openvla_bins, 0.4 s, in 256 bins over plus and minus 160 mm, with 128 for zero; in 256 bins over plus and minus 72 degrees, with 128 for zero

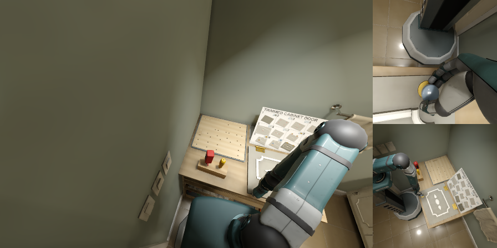R 453 401 848, 51 25 83, -67 71 20, 36, tips 15 21 125, 24 72 125, 6 72 125. Base. Camera 967, 0 -63 -78

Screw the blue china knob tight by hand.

128 128 129 128 128 128 97 128 128 128 128 128 128 128 128 128 128 128 128
